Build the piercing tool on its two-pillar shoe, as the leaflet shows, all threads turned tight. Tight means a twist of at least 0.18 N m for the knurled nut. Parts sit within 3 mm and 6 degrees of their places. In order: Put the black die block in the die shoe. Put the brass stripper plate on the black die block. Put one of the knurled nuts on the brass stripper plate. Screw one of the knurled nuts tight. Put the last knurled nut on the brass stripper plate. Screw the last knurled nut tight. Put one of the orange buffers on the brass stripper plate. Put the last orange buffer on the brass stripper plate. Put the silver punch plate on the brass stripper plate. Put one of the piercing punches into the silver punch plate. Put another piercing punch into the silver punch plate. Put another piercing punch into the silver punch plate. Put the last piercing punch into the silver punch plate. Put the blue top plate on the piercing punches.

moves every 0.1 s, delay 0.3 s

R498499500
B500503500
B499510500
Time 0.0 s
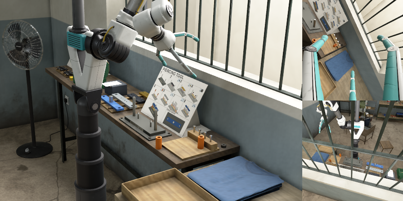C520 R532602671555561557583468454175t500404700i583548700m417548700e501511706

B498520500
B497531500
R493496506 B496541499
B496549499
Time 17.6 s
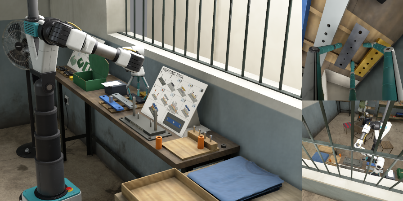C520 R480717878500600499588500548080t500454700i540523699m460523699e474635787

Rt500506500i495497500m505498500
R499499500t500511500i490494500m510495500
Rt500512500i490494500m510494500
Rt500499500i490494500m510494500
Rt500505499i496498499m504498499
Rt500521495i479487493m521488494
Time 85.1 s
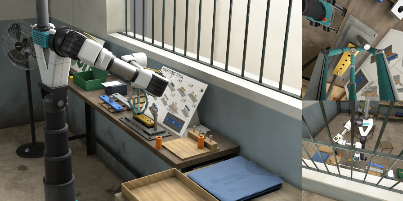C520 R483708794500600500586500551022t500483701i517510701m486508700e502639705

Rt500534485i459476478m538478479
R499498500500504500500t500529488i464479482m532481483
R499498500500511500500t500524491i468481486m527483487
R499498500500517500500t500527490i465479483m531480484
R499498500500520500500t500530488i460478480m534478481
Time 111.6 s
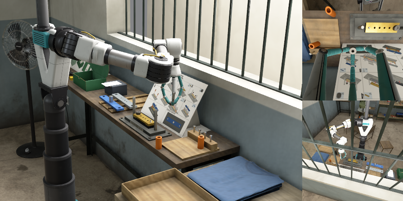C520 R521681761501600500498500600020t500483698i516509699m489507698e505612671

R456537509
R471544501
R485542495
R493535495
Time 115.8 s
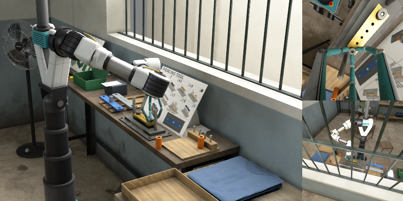C520 R500708766500600500584500554020t500482698i515508698m487506698e501630676

hold
hold
R499499501500500500500
hold
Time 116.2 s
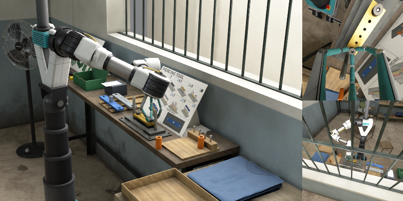C520 R500708766500600499586500551020t500481698i515508698m487506698e501630676

Ri484485493m511496497
hold
Rt500509498i490491496m506498499
Rt500502500i498499500m501500500
Rt500499500i500501500m499500500
Rt500499500i501501500m499501500
Rt500498499i502501499m498501499
Rt500498500i502501500m498502500
Rt500492500i507504500m491506500
Rt500486501i512507501m486509501
Ri512507501m487509501
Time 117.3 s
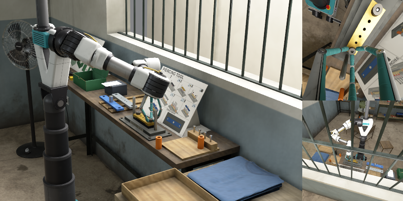C520 R500708767500600499586500551026t500478698i517509698m485507698e501630676

Rm492506501
hold
hold
hold
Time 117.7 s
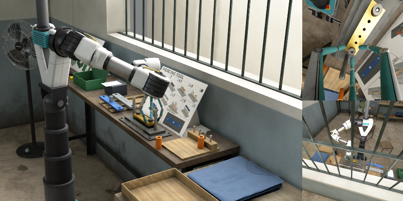C520 R500708767500600499586500551055t500464699i529517699m471516699e501630676

R498499501
R498499502
hold
R502498499
R509497494
R516496492
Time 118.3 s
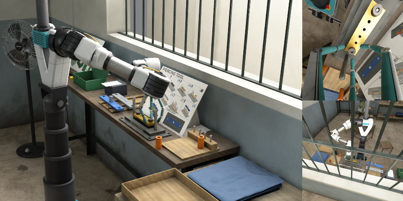C520 R500708767500600499586500551058t500464699i531517699m469518700e501630676

R520496496
R518497504
R509498511
R499499517
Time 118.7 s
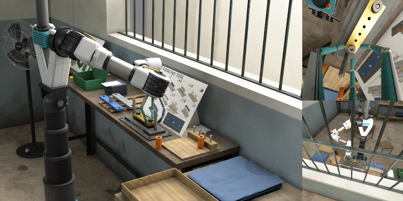C520 R504707765500600499586500551058t500464699i531517699m469518700e501629674

R493499522
R492499527t500502500
R495498530t500507500
R502498525t500513499
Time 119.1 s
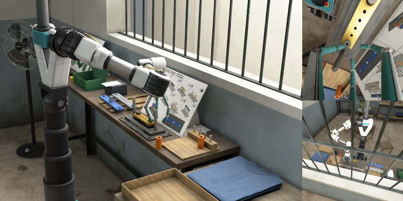C520 R508707768500600499586501551061t500460699i531517699m469518700e502630678

R507498513t500515499
R508499499t500508499
R507499486t500499500
R506499478t500496500
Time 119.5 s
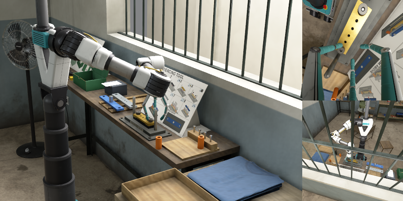C520 R506707777500600499586500551058t500464699i531517699m469518700e503632686

R504499473
R499501472t500491502
R494501478t500489502
R490502488t500487503
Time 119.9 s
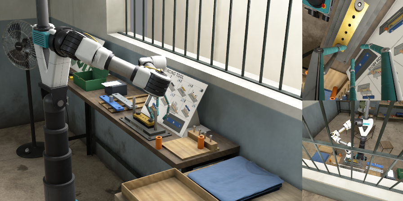C520 R510707773501600500586500550053t500472698i531517699m469518700e502630680

R489500502t500494501
R490499513t500501500
R491499522t500503499
R493498526t500504499e504505521
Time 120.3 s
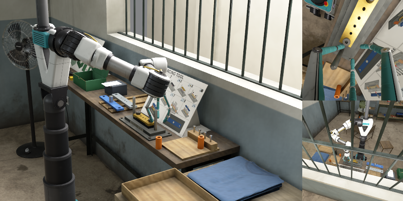C520 R509707766500600500586500551061t500460700i531517699m469518700e501629676

R496498529t500509499e505503523
R502498524t500514499
R507498513t500515498
R508499499t500507499
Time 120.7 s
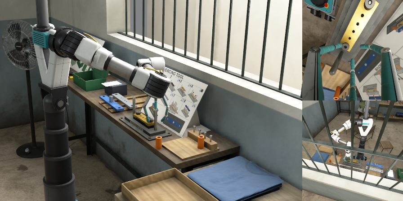C520 R506707772500600499586501551066t500453700i531517699m469518700e503631683

R507499486t500498500
R506499478t500496501
R504499473t500495501
R500500472t500491502
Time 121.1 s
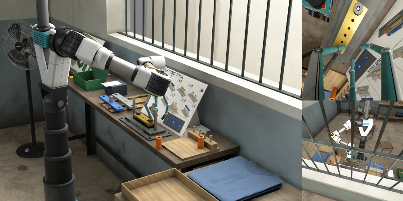C520 R508707776500600499586500551056t500468699i531517699m469518700e503631684

R494501477t500488502
R490502488t500485502
R489501502t500492501
R490499514t500501500
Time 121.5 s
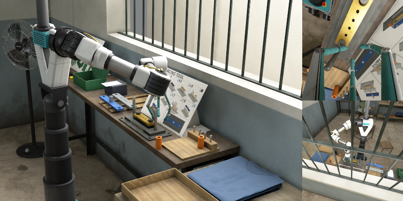C520 R510707768500600500586500550054t500471699i531517699m469518700e502629676

R491499522t500504500
R494498526t500505499
R497498528t500509499
R503498524t500513498
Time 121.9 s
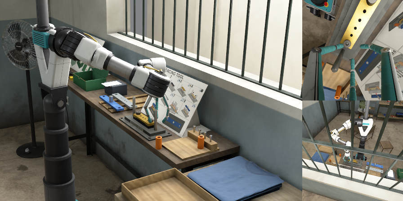C520 R507708768500600499586500551063t500458700i531517699m469518700e502630679

R507498513t500515498
R508498499
R507498486t500499501
R506499478t500496501
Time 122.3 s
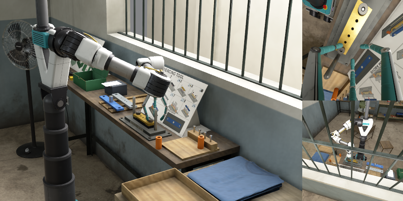C520 R506707776500600499586500551058t500464699i531517699m469518700e503632686

R504499473t500495501
R500501472t500490501
R494501478t500488502
R490502488t500486502
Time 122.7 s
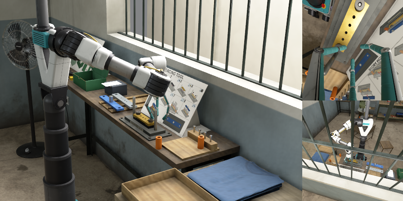C520 R510707773501600500586500550053t500472698i531517699m469518700e502630680

R489500502t500493501
R490499513t500501500
R491499522t500504500
R493499526
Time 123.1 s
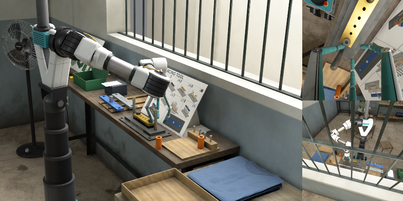C520 R509707766500600500586500551061t500460700i531517699m469518700e501629676

R497498529t500508499e504504523
R502498524t500513498
R504498515t500515498
Rt500507499
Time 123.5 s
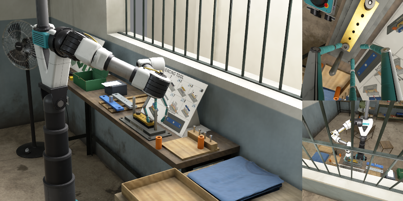C520 R505708772500600499586501551065t500453701i531517699m469518700e502632683

Rt500499500
Rt500496501
hold
R498499500
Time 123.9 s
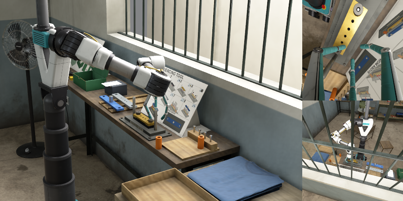C520 R507707777500600499586500551056t500468699i531517699m469518700e503632686

Rt500499500
R499499499
R503499498
R505499494
